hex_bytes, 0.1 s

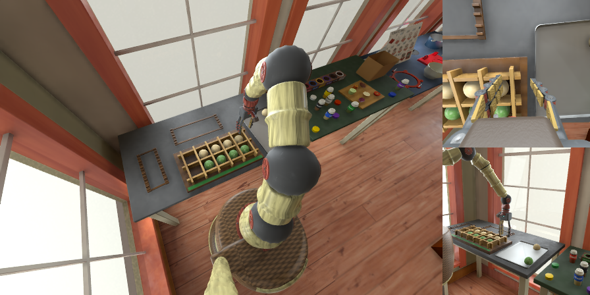R 148 833 625, -1 100 -1, 90 1 43, 68. Base. Camera 1730, 0 87 50, 100 0 0

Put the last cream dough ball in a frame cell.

86C9268018008008007B8800800800
